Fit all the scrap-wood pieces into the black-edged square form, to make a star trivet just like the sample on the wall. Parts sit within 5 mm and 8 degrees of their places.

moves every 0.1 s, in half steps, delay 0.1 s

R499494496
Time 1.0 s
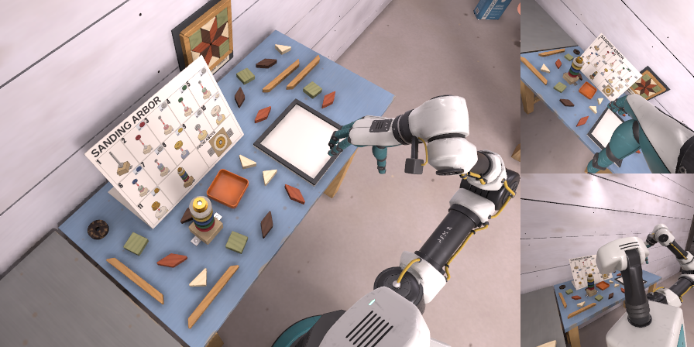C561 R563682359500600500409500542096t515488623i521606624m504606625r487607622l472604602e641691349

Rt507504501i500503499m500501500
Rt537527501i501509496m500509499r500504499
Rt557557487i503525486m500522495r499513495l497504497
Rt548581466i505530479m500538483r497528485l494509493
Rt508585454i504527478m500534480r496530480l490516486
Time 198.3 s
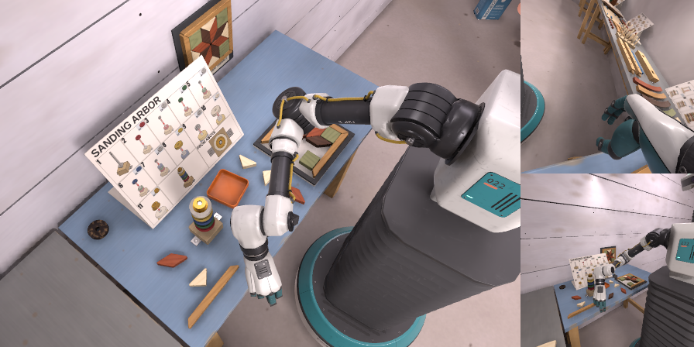C561 R513747303500600500539500408032t515524624i524570625m506570625r490540566l478539560e532695396

R445496480501472502500
R442496483500470500500
R439498488500470500500
R437498493500470500500
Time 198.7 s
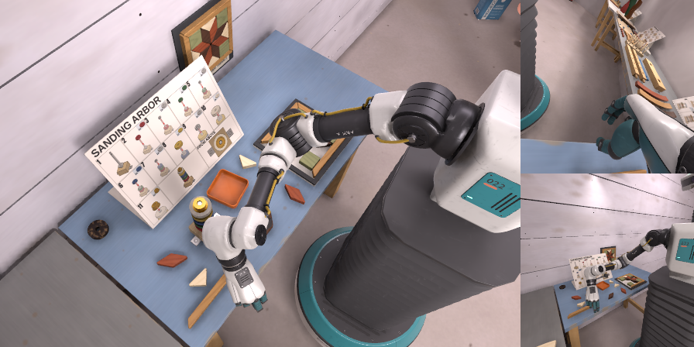C561 R502747300500600500556500417032t515524624i524570625m506570625r490540566l478539560e529700382

R438498497503472501500
R437498499503474501500
R442502504501476502500
R446506507500478500500
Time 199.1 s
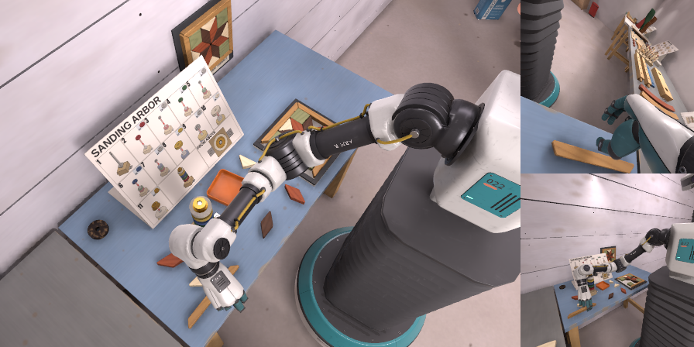C561 R489748299500600500571500430032t515524624i524570625m506570625r490540566l478539560e526700367

R458510507500482500500
R468510506501486502500
R480510504501492502500
R490508503
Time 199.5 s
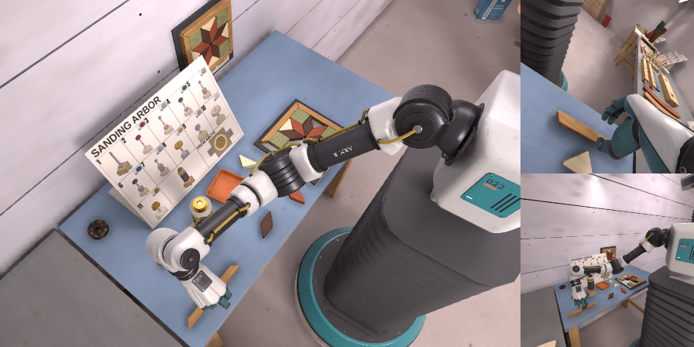C561 R480750300500600500579500439032t515524624i524570625m506570625r490540566l478539560e523698357

hold
hold
hold
R503498501
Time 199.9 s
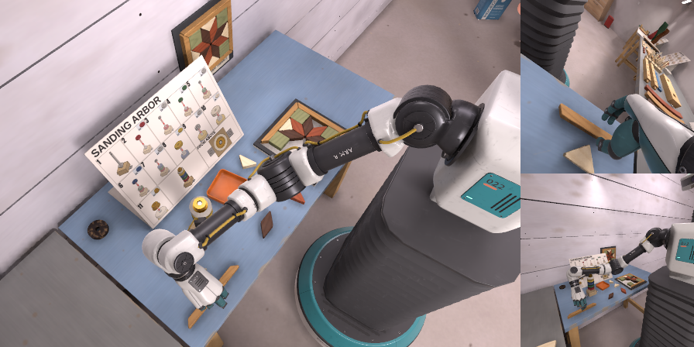C561 R479751301500600500579500439032t515524624i524570625m506570625r490540566l478539560e523698356

R503498501500498500500
hold
hold
hold
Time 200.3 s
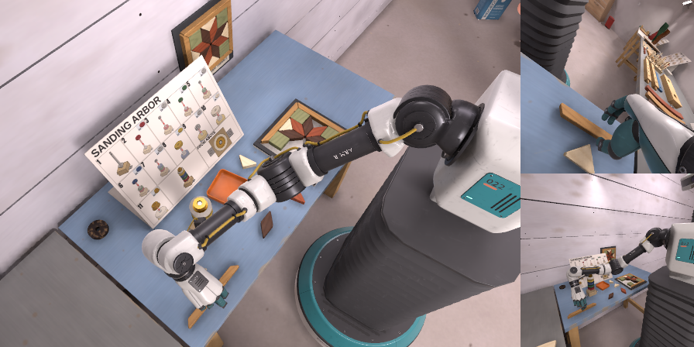C561 R479752301500600500580500440032t515524624i524570625m506570625r490540566l478539560e523698356

hold
R503494501
R505494503
hold
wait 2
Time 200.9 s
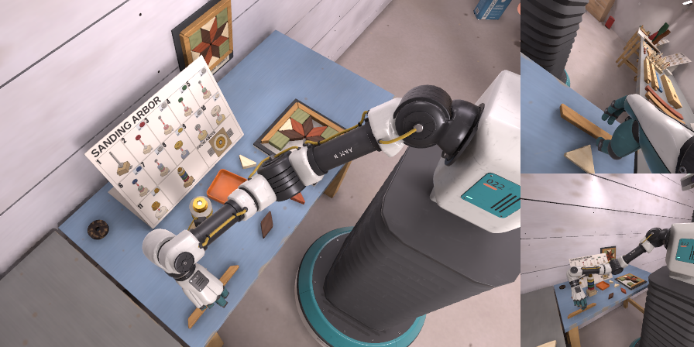C561 R479751301500600500580500440032t515524624i524570625m506570625r490540566l478539560e523698357

R502506499
R501518497t500504500i500496500m500496500
R501526497i500498500m500498500r500500499l501500499
R504526499t500504500i500496500m500496500r499500500
R504520499t500504500i500496500m500495500r500500501
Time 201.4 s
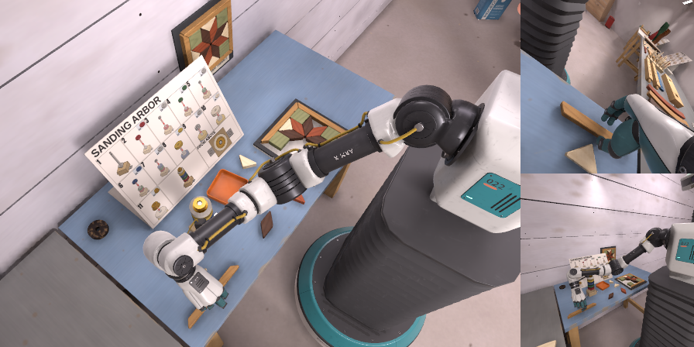C561 R479756300500600500580500440026t515527624i524568625m506568625r490540566l479539559e524698354

R503512501t500504500i500496500r500500501
Rt500499500i499500500m500501500
Rt500504499i500498500m500498500r500500499
Rt500507498i500496499m500497499r500500497l500500498
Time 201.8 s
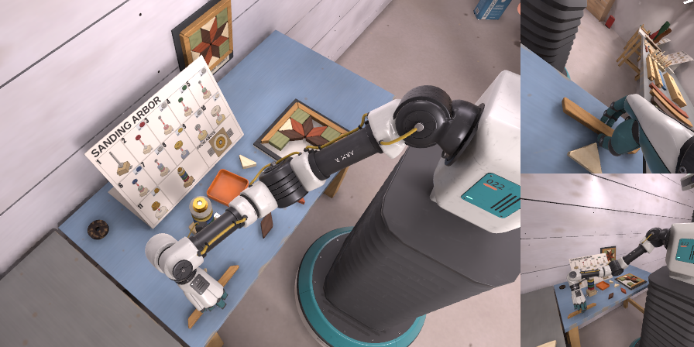C561 R479758301500600500580500440020t515529624i523565625m506565625r490540566l479539559e524699353

Ri500496499m500496499
Rr500500497l501500497
Rr500500497
Rt501505499r500500497l501501498
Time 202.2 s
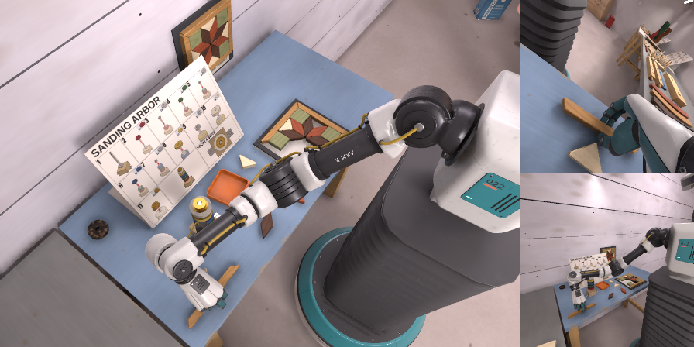C561 R479759301500600500580500440016t515532624i524563625m506563625r490540563l479539556e524699353

Rr500500497l500500498
Rl500500498
hold
Rr500501498l500501499
R503488501
R503478501
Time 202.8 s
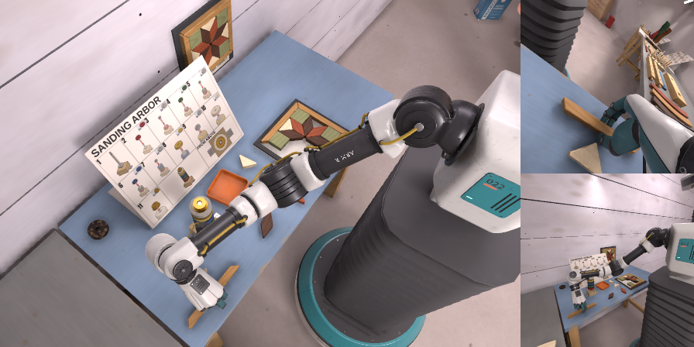C561 R479758300500600500580500440016t515532624i524563625m506563625r490540559l479540553e524699353

R503466501t500506499r499501499l500501499
R504456501500502500500
R507440502500504500500
R511430503500506500500
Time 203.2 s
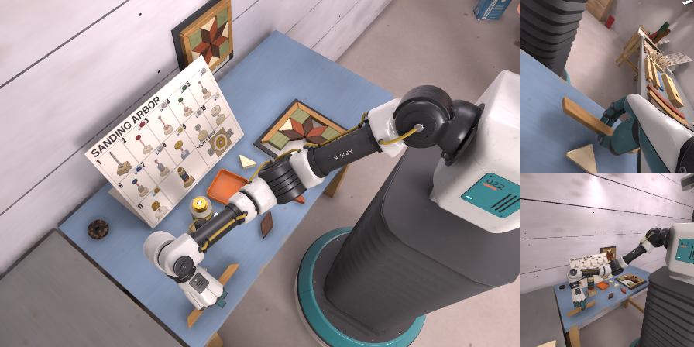C561 R479752300500600500579500439016t515532624i524563625m506563625r490541558l478541552e523698357

R517428507500510500500
R524432509500514500500
R531444513500518500500
R540460514500522500500
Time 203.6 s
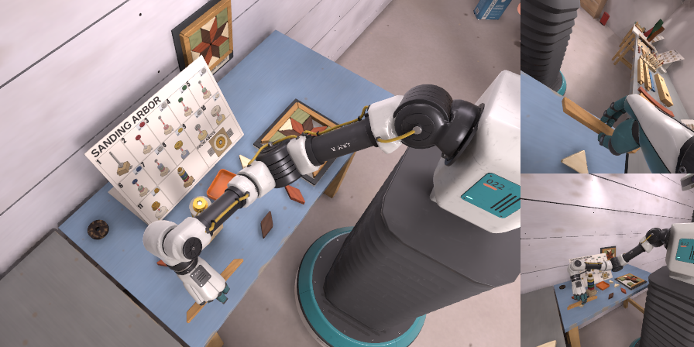C561 R483739302499600500574501433016t515532624i524563625m506563625r490541558l478541552e521694370

R545478515500526500500
R544490513499526498500
R537494511497522499500
R533496510497518499500
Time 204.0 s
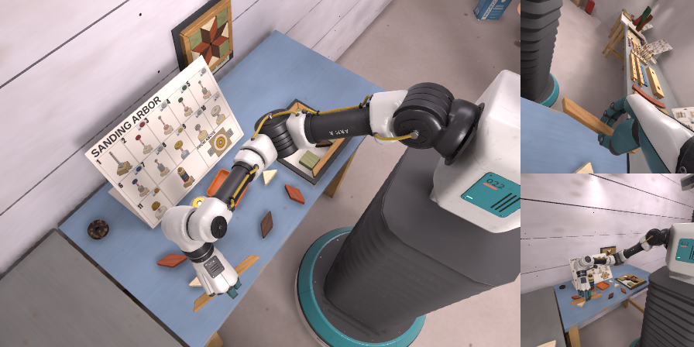C561 R491735305500600500562501421016t515532624i524563625m506563625r490541558l478541552e521687387

R523496507500514500500
R518498505500510500500
hold
hold
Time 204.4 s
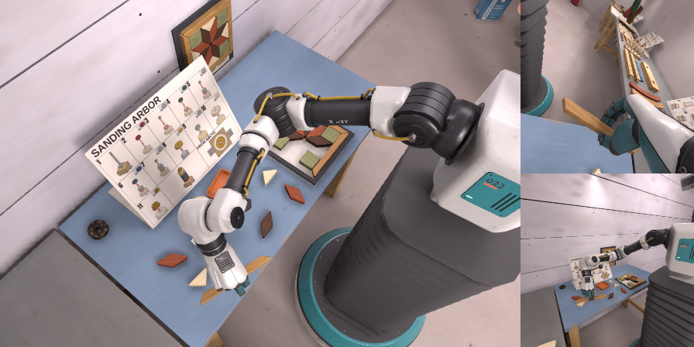C561 R495735306500600500555500416016t515532624i524563625m506563625r490541558l478541552e520682393

hold
hold
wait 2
R501498497
hold
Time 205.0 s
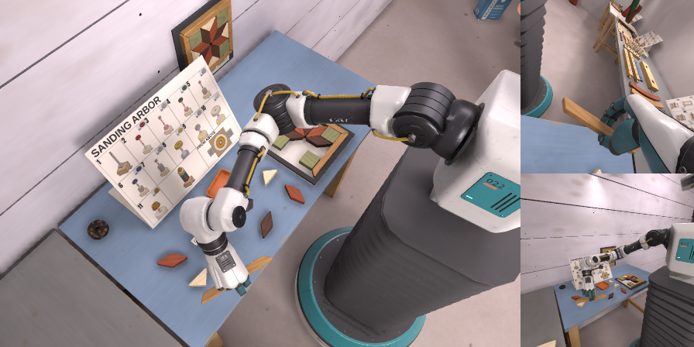C561 R495735306500600500555500416016t515532624i524563625m506563625r490541558l478541552e520682393

hold
hold
Rt501506498m500497499r500501500 B497500499
B490500497
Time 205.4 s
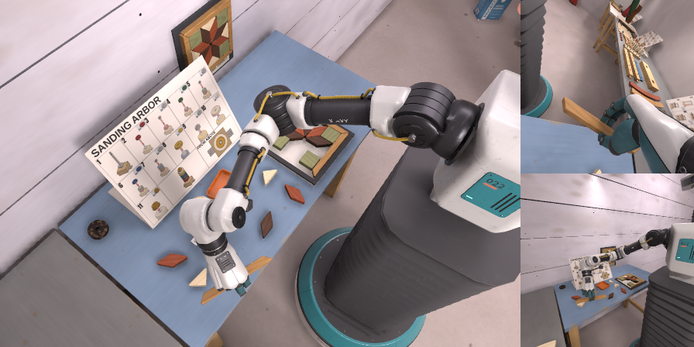C561 R495735306500600500555500416016t515532624i524563625m506563625r490541558l478541552e520682393

B480500493
B469501489
B458501486
B450501483
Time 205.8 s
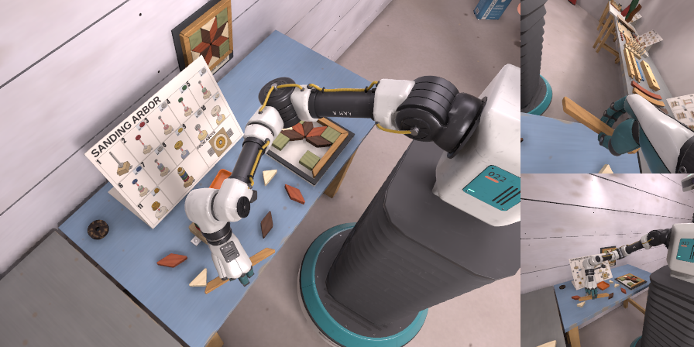C561 R499735317500600500552500415016t515532624i524563625m507563625r490542558l478541552e529681407

B443502480
B438502479
B434502478
B432503476
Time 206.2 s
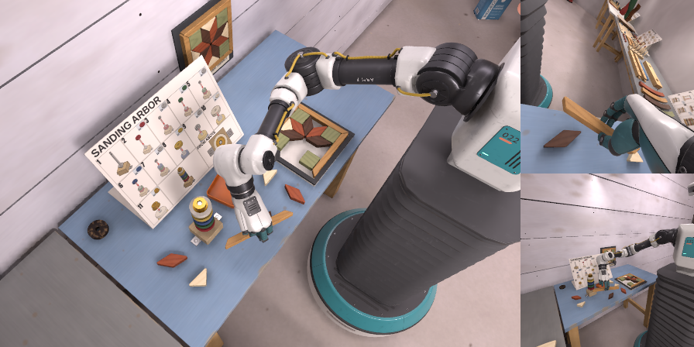C561 R513735346500600500547500412016t515532624i524563625m507563625r490542558l478541552e548682435

B433503476
B436502477
B440502479
B446502481
